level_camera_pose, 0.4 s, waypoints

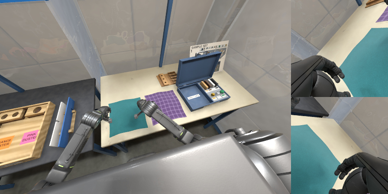R -33 624 334, -1 100 6, -42 -6 91, 27, tips 12 19 104, 20 59 105, 5 59 105, -8 34 56, -18 33 50. L -257 625 288, -1 100 6, 4 6 -100, 27, tips 13 -19 105, 20 -59 105, 5 -59 106, -8 -34 55, -18 -33 50. Base. Head -15 55. Camera 1542, 0 82 57, 100 0 0
R492656334499600506458494591027t500500500i500500500m500500500r500500500l500500500 L436656322499600506504506400027t500500500i500500500m500500500r500500500l500500500 B500500500 E500500

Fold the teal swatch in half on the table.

R490670340499600501456499590027r500500499 L435670328500600501514501401027l501500500 E502500
